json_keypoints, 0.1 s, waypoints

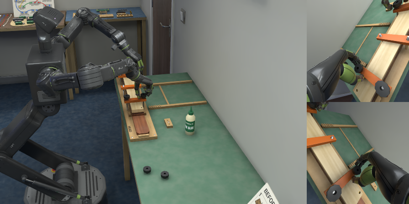R 491 -163 103, 0 0 -100, 90 43 0, 37, tips 15 21 124, 24 73 125, 6 73 125, -10 40 66, -21 39 60. L 493 158 103, 0 1 -100, -86 50 1, 37, tips 15 -20 124, 24 -73 125, 6 -73 125, -10 -40 66, -21 -40 59. Base. Camera 235 -1685 916, 17 86 -48, 98 -20 0
{"right": {"points": [490.8, -162.2, 223.1, 465.2, -174.9, 103.2, 516.6, -150.7, 103.1], "thumb": [15.3, 21.0, 124.4], "index": [23.9, 73.1, 125.3], "middle": [6.1, 72.6, 125.0], "ring": [-9.6, 40.2, 66.1], "little": [-21.0, 38.8, 59.8]}, "left": {"points": [493.3, 157.1, 223.4, 468.2, 172.3, 103.5, 517.7, 143.3, 103.2], "thumb": [14.5, -20.5, 124.1], "index": [23.7, -72.6, 125.1], "middle": [5.8, -73.2, 125.4], "ring": [-9.9, -40.5, 66.1], "little": [-21.2, -39.6, 59.3]}, "base": [0.0, 0.0, 0.000]}

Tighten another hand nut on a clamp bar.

{"right": {"points": [492.2, -163.1, 224.2, 473.8, -185.3, 104.2, 510.7, -141.7, 104.1], "thumb": [15.2, 21.2, 124.4], "index": [23.9, 73.0, 125.3], "middle": [6.1, 72.7, 124.9], "ring": [-9.7, 40.3, 65.8], "little": [-21.2, 39.3, 59.5]}, "left": {"points": [494.1, 157.5, 223.5, 465.3, 161.0, 103.5, 523.1, 155.8, 103.5], "thumb": [14.7, -20.4, 124.2], "middle": [5.8, -73.0, 125.4], "ring": [-9.9, -40.5, 66.2], "little": [-21.8, -39.7, 58.7]}, "base": [0.0, 0.8, -0.001]}
